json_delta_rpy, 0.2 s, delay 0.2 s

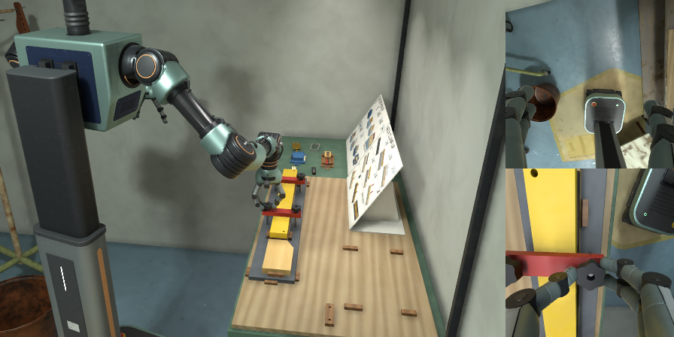R 346 -463 111, 0 0 -100, -34 94 0, 25, tips 0 -22 145, 12 20 146, -12 21 146. L 593 182 268, 0 0 -100, 0 -100 0, 126, tips 0 75 145, 12 -74 147, -12 -74 147. Base. Camera -1015 -997 936, 83 36 -42, 40 -92 0

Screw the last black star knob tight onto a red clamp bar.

{"right": {"position": {"x": -1.5, "y": 0.3, "z": -0.1}, "rotation": {"roll": 0.0, "pitch": 0.0, "yaw": -24.7}, "grip": 0.08}}
